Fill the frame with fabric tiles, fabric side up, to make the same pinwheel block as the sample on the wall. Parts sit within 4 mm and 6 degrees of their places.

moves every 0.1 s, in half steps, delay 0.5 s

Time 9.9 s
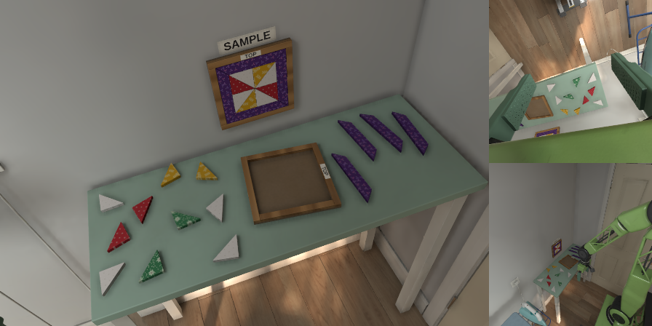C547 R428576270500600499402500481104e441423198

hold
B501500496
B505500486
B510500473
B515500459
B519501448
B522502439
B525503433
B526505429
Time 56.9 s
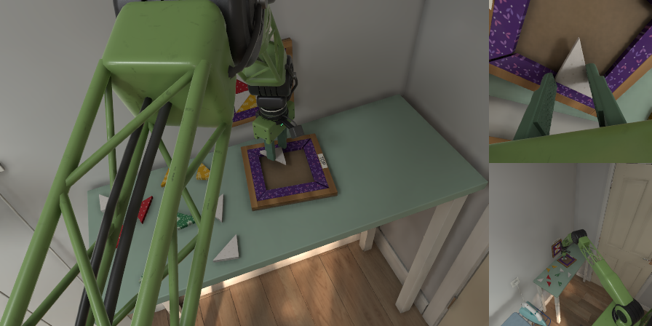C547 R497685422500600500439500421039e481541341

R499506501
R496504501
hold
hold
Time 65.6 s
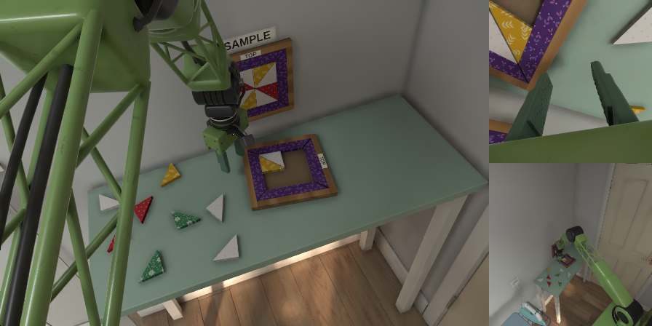C547 R462677409500600501444500417052e459524337

R376500475500492500500
R378500477500492500500
R378506477499494501500
R379512478499492501500
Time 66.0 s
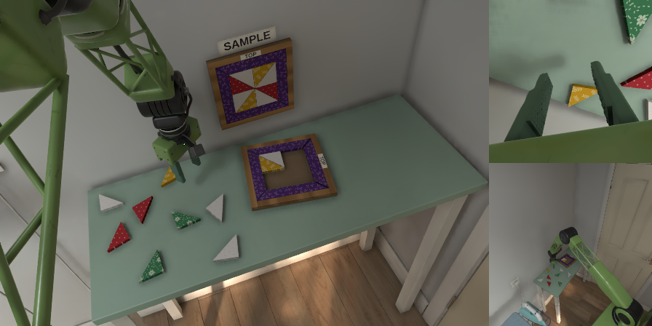C547 R435677404500600500448500415052e440521335

R394522481500494500500
R411528483500494500500
R439526488
R463522492
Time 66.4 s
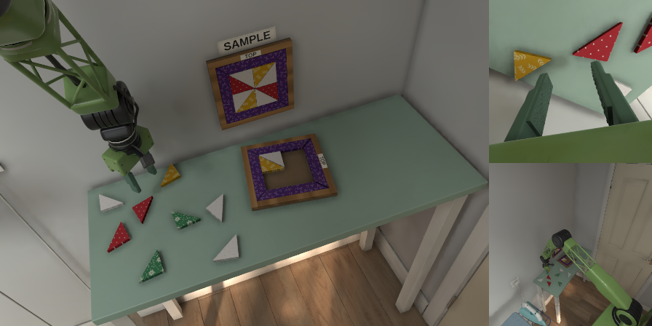C547 R407678399500600500453500412052e420521333

R484514496
hold
hold
hold
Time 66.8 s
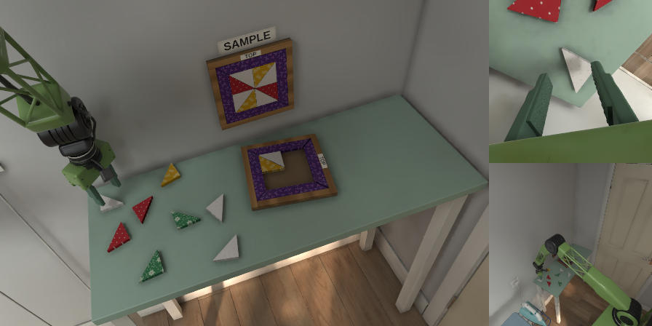C547 R388683395500600500457500410052e406525331

hold
R500516497
R498530493500498500500
R500530494
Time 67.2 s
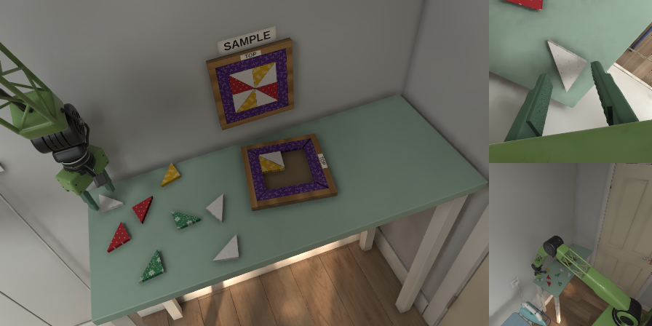C547 R386685395500600500457500410052e404527332

R501516499500500500460
R500508500500500500460
R500504500500500500460
R500500500500500500460
hold
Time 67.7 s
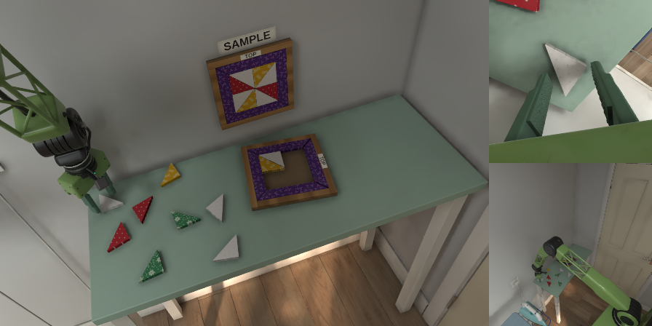C547 R385689394500600500457500410052e404530333

hold
R500496500
R503478500500502500500
R511460500500506500500
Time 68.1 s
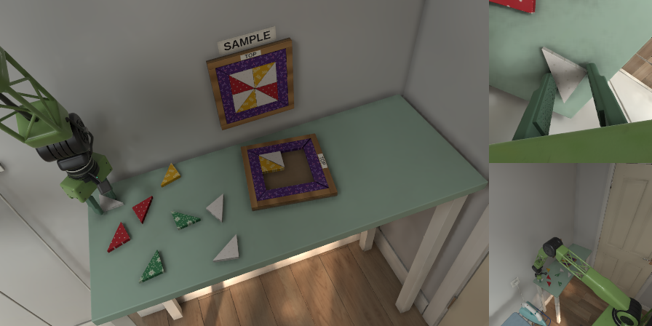C547 R385690394500600500457500410040e404531333

R535450504500516500500
R561450509500530500500
R591462512500544500500
R612478513500554500500
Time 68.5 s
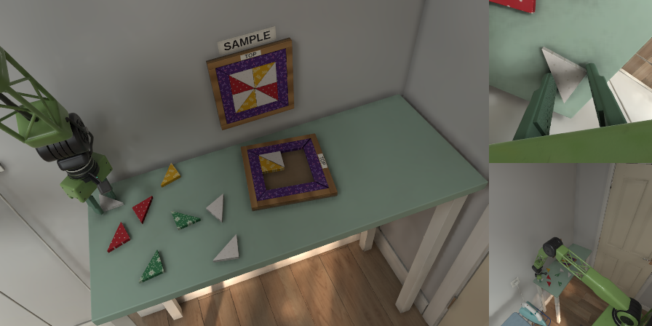C547 R386690394500600500457500410040e404529333

R622492515500558500500
R623498516500558500500
R622498515500560500500
R622500515500560500500
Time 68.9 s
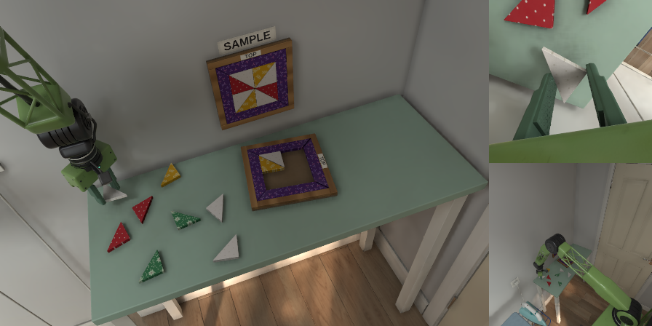C547 R396679395500600500442500418040e414520331

R622500515500558500500
R622500515500558500500
R622500515500558500500
R622502515499558499500
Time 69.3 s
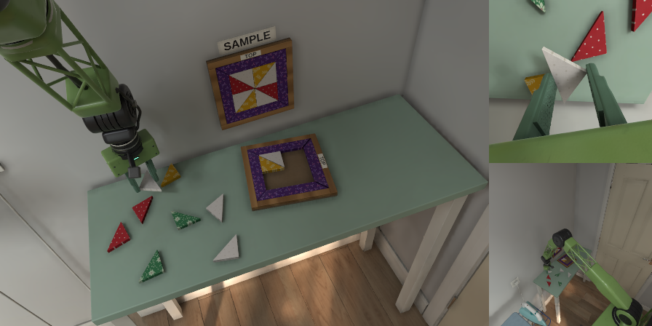C547 R423677398500600500412500452040e433519334

R622506515499560499500
R621512516500558500500
R609518514501552499500
R594524512501544499500
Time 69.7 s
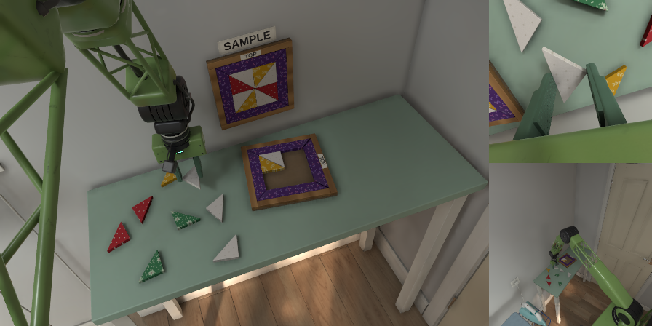C547 R450677401499600500400499496040e453520335

R569526509501534499500
R547524506500524500500
R524514504500512500500
R510508501500504500500
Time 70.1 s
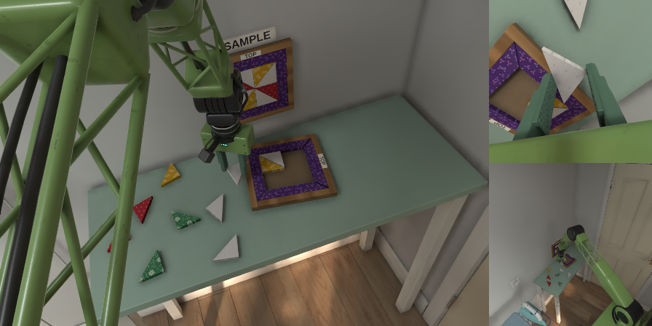C547 R477679404499600500408500540040e471524336

hold
hold
hold
R501504499494500492500
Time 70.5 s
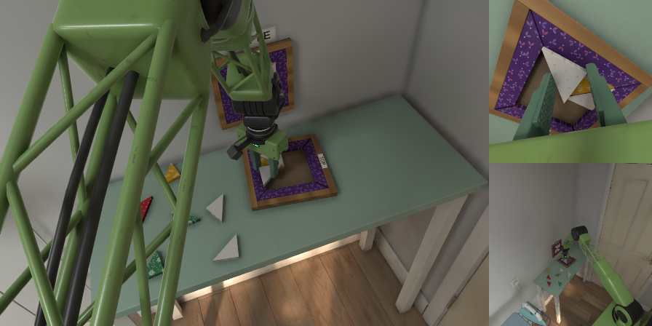C547 R491684406500600500420500560040e479530337

R501508499490500485500
R500508500491500486500
R500506500494500492500
R499504501
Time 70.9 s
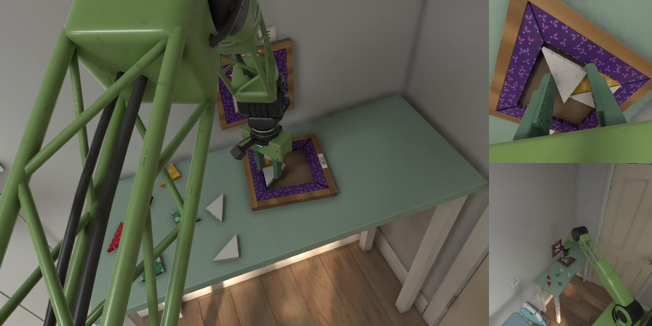C547 R491685406500600500421500561040e479530337

R494504503
R496504501507500510500
R499506501513500518500
R501504501510500515500
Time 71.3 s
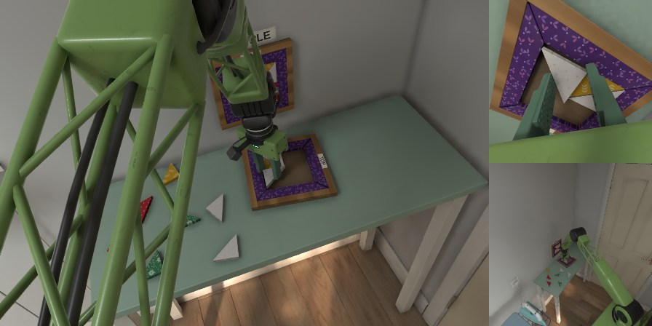C547 R492686406509599494421511561040e475533339

R497502500
hold
hold
hold
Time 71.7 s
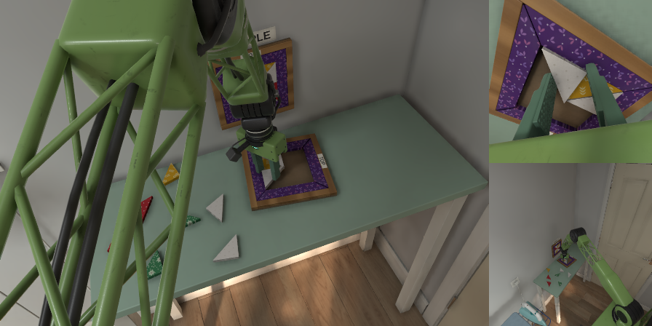C547 R491688406502600498421503561039e478533338

hold
R500500500500500500510
R500500500500500500505
hold
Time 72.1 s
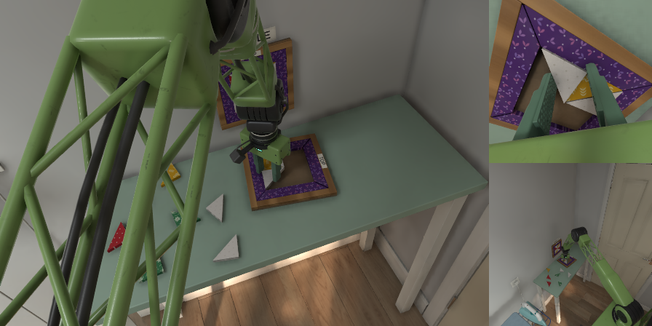C547 R491688406500600500421500561040e479533338

hold
R500498500
R497482500
R490466496500498500507
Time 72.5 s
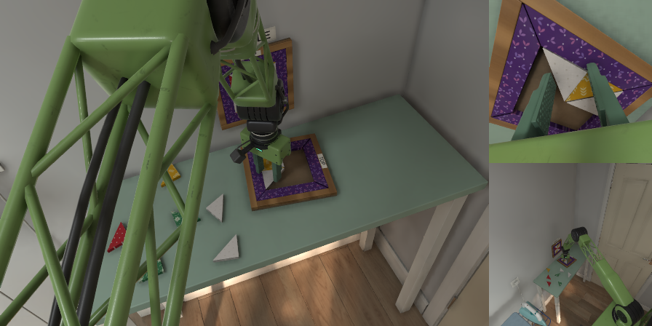C547 R491688406500600500421500561047e479533338

R470460488501494499500
R447464477500492500500
R420470468500490500500
R404482458500486500500
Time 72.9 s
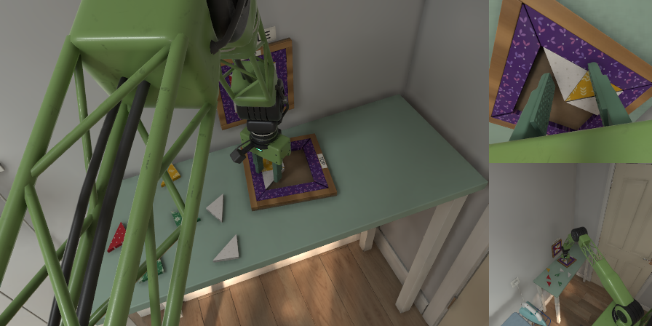C547 R491686406500600500421500561045e478531337

R395492457499484499500
R393498455497484500500
R395498457499484501500
R396498455500484500500
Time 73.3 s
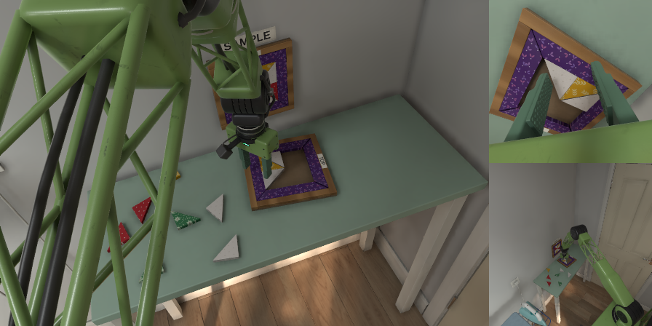C547 R479678402500600501417500556052e470522334

R394502454500486500500
R393502455499486501500
R396498455499484501500
R395500457500484500500
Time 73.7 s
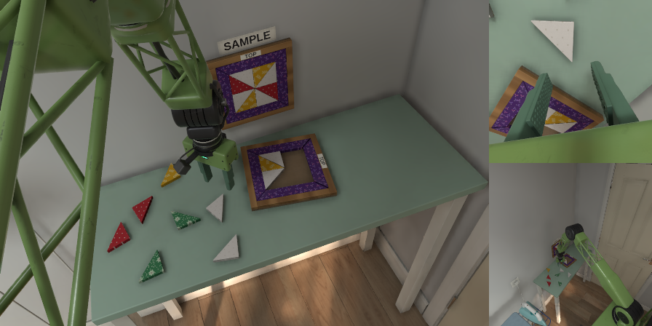C547 R456677392500600500411500546052e454515332

R395506457500484500500
R397514457500484500500
R410520461499486501500
R423528468499490501500
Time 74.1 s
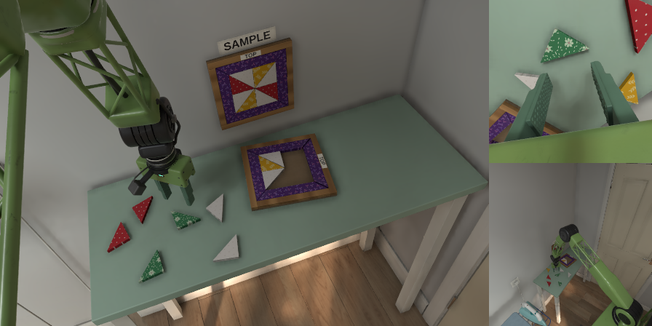C547 R432677382500600500406500535052e437511330

R447528477500492500500
R469522486
R486510495
hold
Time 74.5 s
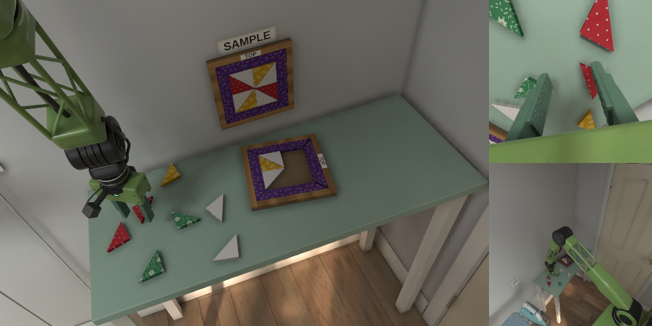C547 R410680373500600500403500523052e419511327

hold
hold
R501516499
R503532497
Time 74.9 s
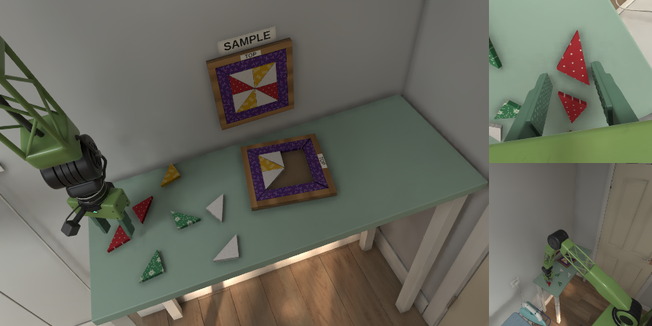C547 R401685369500600500402500520052e412514327

R503530497
R501518499500500500460
R500506500500498500460
R500504500500498500460
R500500500500500500460
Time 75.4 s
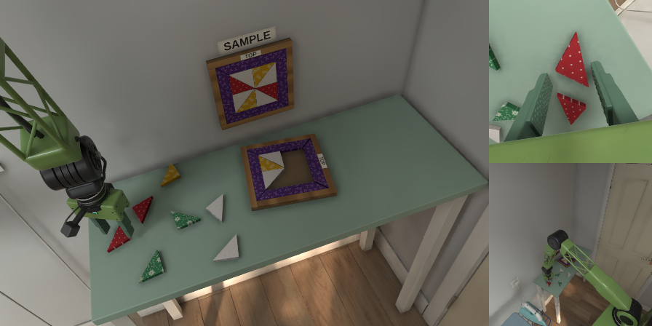C547 R402687369500600500402500520052e412517329

hold
hold
R500496500
R504478501
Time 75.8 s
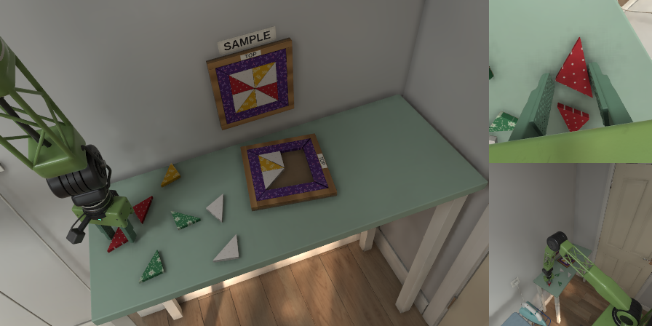C547 R402691369500600500402500519041e412519330

R511460503500502500500
R531450511500504500500
R555452517500508500500
R584462528499512501500
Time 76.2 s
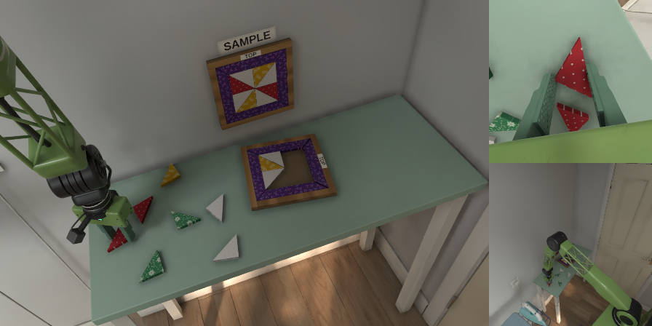C547 R402690369500600500402500519040e412519330

R604476533500514500500
R614492537500516500500
R614498537500516500500
R614500537500514500500
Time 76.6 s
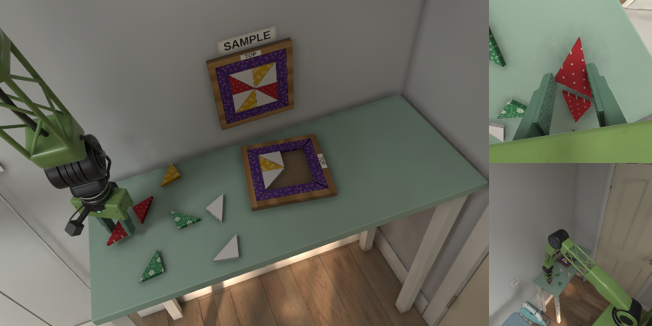C547 R407682371500600500402500522040e418511327

R612500536501514499500
R612500536501516499500
R612502536500516500500
R612502536500516500500
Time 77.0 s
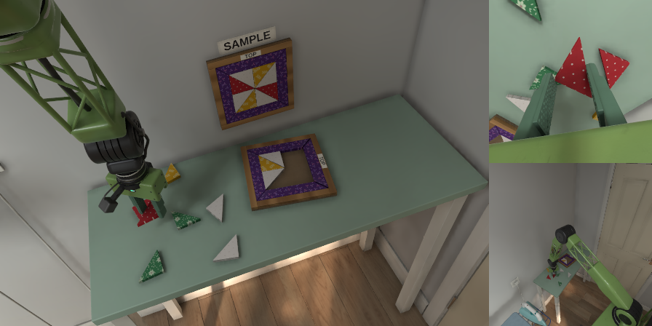C547 R430677378500600500406500533040e438510329

R614500537501514499500
R614504537501514499500
R610512536500516500500
R600520532500514500500
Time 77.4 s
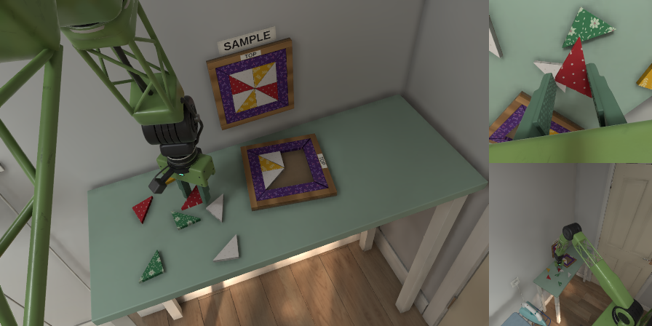C547 R455677386500600500410500544040e456513331

R587524528501512499500
R564526520501508499500
R543522513500506500500
R523514508
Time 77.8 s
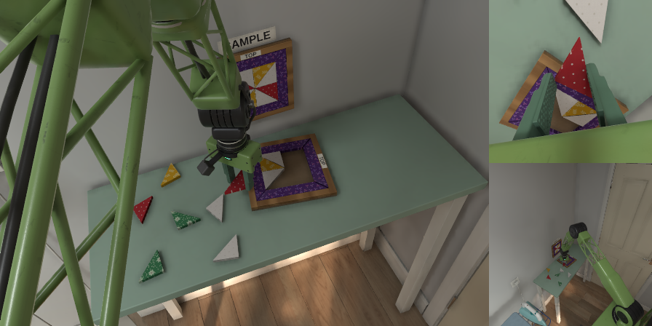C547 R481678394500600500416500554040e474519332

R510510504
hold
hold
hold
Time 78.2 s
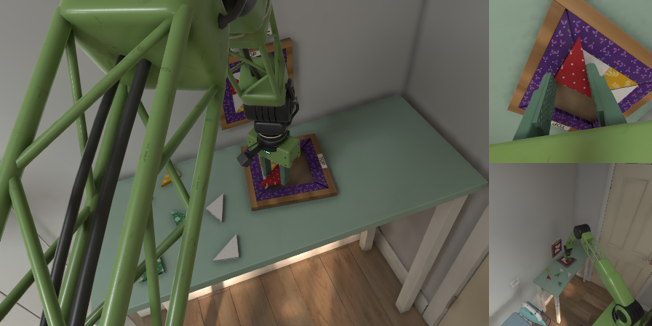C547 R498683399499600500420500560040e484526334

hold
R501504501
R501510501
R500514500
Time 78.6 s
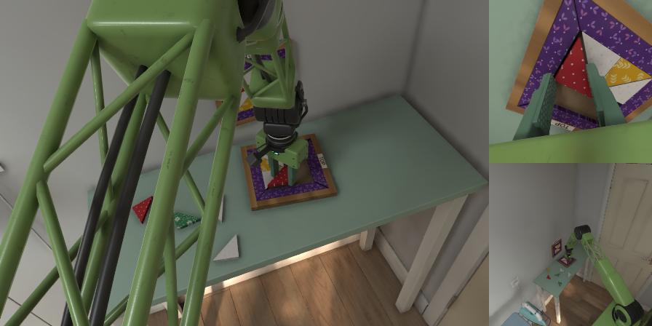C547 R500685400500600500421500561040e485528335

R499512501
R496508499
R494506497
R496502496
R499500499
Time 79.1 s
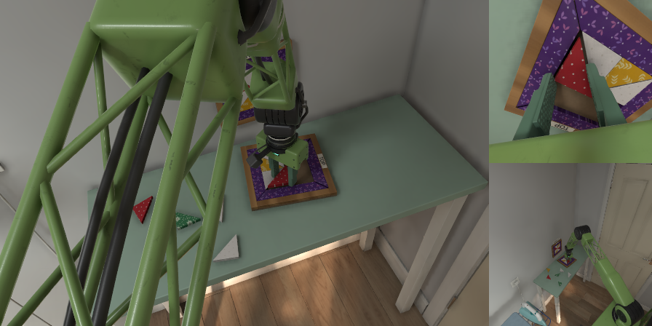C547 R500687400499600500421500561040e485529335

hold
hold
R500500500500500500510
R500500500500500500504
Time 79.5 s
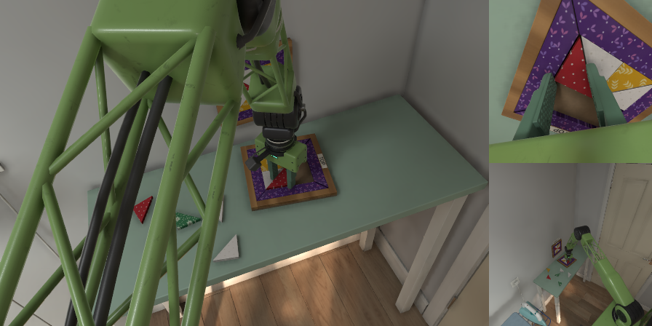C547 R499688400500600500421500561040e485530336

hold
hold
R500498500
R497486497500498500500
R490472496500494500508
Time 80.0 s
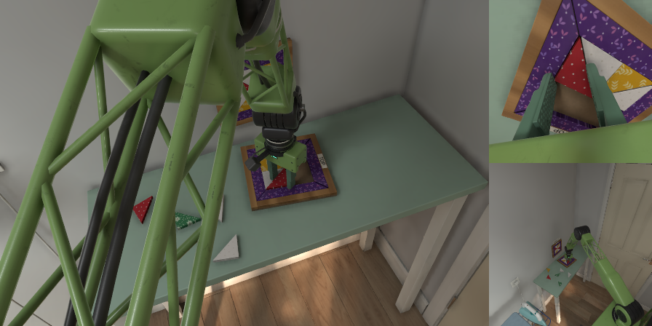C547 R499688400500600500421500561042e485530336

R470464491500486500500
R447466483500478500500
R420476473499466499500
R400486465499458499500
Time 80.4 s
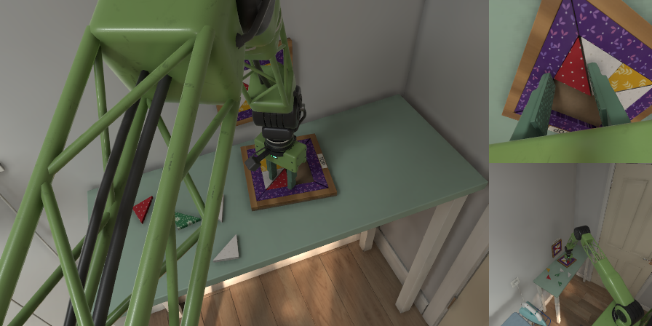C547 R499687400499600500420500561044e485529335

R392498462500456500500
R396506464500454500500
R407516469500460500500
R422522475500468500500
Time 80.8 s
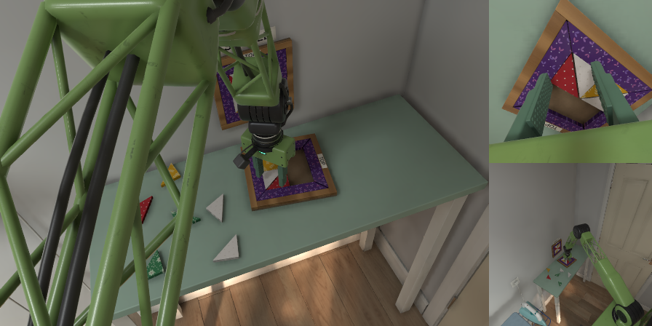C547 R487680396500600500411500546052e477521333

R446522481499476501500
R467516488499486501500
R486508495500494500500
hold
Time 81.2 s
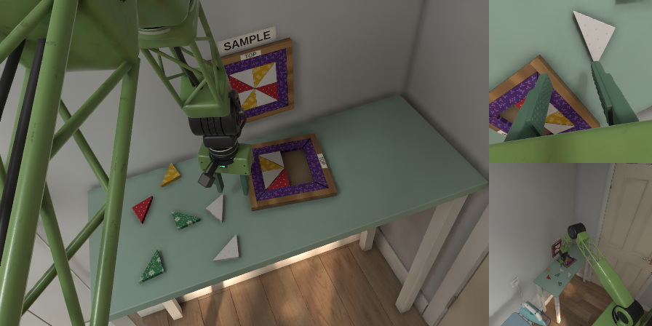C547 R465681388500600500401500514052e461517333

R501500501
hold
hold
hold
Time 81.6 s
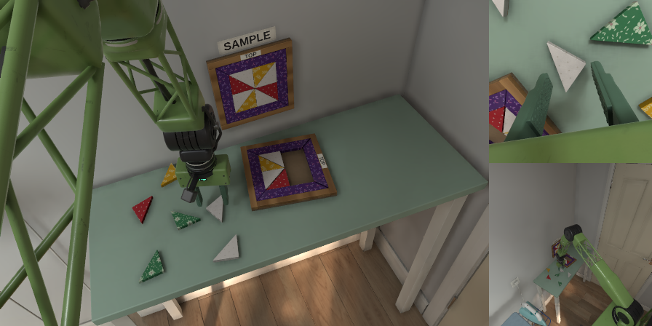C547 R456685385500600500400500501052e455518334

R500516500
R500530500
R501530501
R501518499500500500460
R501508499500500500460
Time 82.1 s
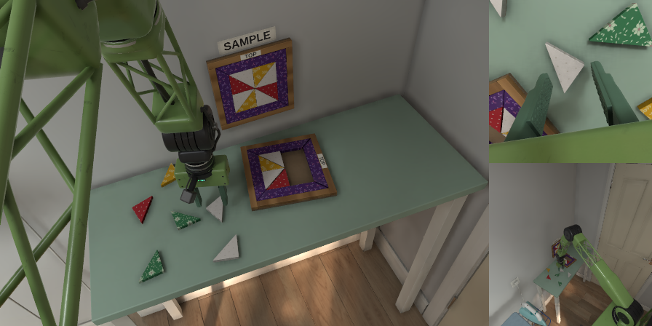C547 R456685386500600500400500501052e455518334

R500502500500500500460
R500500500500500500460
R500500500500500500490
R500500500500500500490
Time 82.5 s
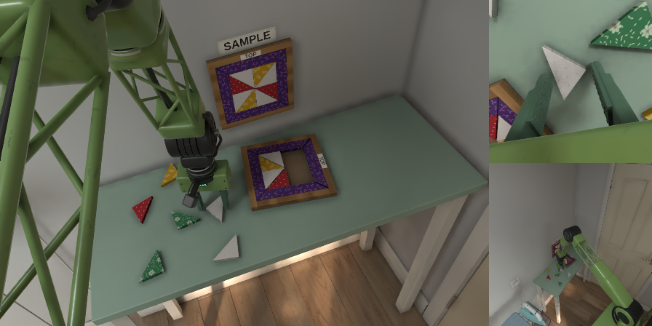C547 R457690386500600500400500502052e455523336

R500496500500500500490
R503480500500498500500
R511464503500494500500
R534454511500482500500
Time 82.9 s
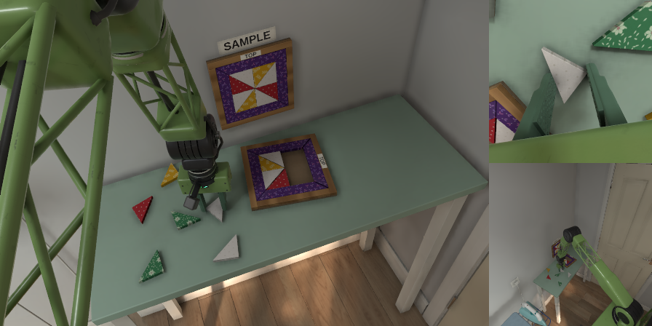C547 R457691386500600500400500502040e455523336

R558458520500468500500
R588468529499454501500
R611480535500442500500
R621496539500438500500
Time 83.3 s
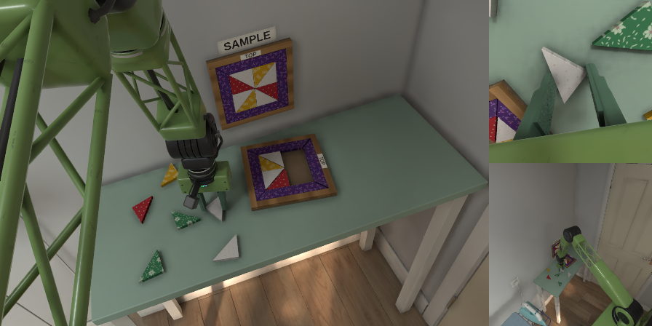C547 R457688386500600500400500500039e456520335

R617506537500438500500
R607516533501442499500
R592522528501450499500
R568522521501464499500
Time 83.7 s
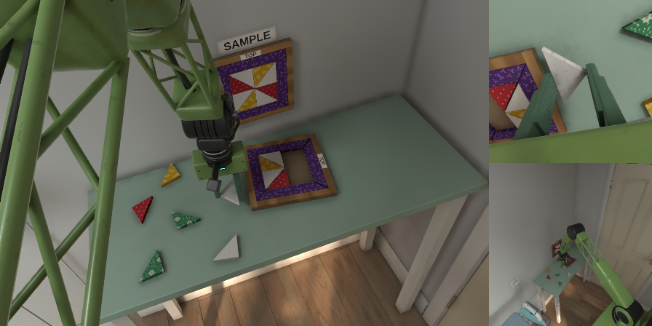C547 R473679391500600500404500472039e469517332

R547518515501476499500
R524512509500486500500
R510506504500494500500
R504502501
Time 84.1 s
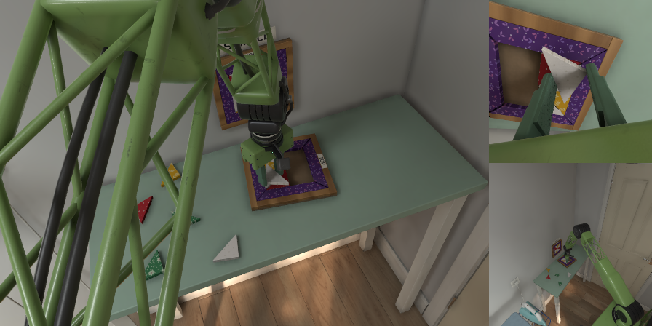C547 R498681398500600500426499432039e485525333

hold
hold
hold
R499506499
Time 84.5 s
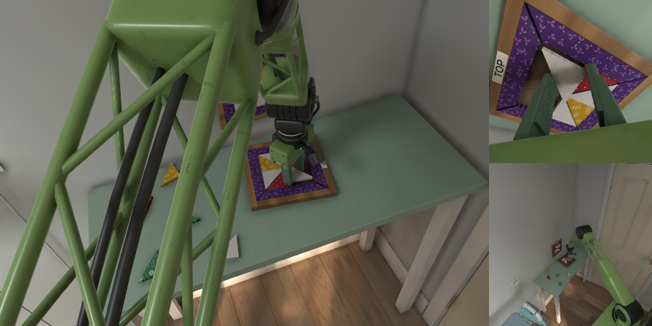C547 R507685401500600500439500421039e490529334

R500512500
R499514501
R500512500
R500508497
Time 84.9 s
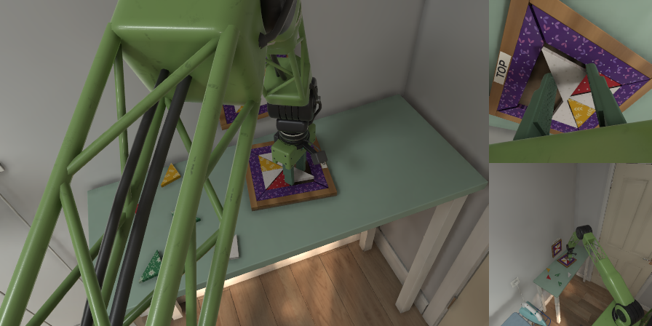C547 R507685401500600500439500421039e490529334

R499504496
hold
hold
R500500500
